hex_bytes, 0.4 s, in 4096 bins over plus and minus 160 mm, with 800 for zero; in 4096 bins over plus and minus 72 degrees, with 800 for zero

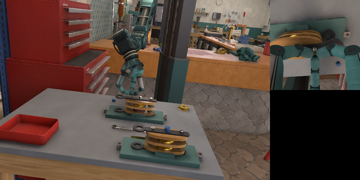R 10 329 882, 0 100 0, -77 0 64, 8, tips 0 -12 135, 11 6 135, -11 6 135. Base. Camera 1277, 3 33 94, 100 -10 0

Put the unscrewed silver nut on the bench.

5B987A74F8028028ABFF0800800800800800800800800800800800800
